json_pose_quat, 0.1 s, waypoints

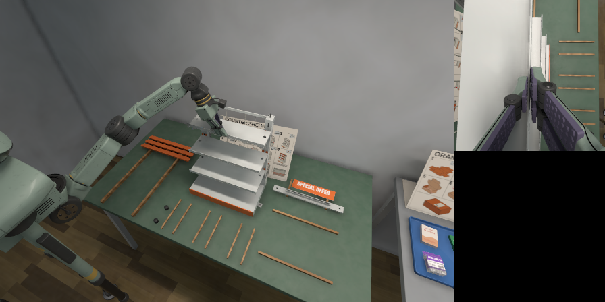R 709 -462 1180, 6 -42 -91, -100 -3 -5, 3. Base. Camera 58 -803 1796, 64 31 -70, 42 -91 -2
{"arm": {"position": [0.709, -0.462, 1.180], "rotation": [0.132, 0.697, -0.684, 0.171], "gripper": 0.003}, "base": [0.000, 0.000, 0.000]}

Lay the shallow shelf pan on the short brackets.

{"arm": {"position": [0.708, -0.460, 1.176], "rotation": [0.126, 0.695, -0.685, 0.181], "gripper": 0.000}}
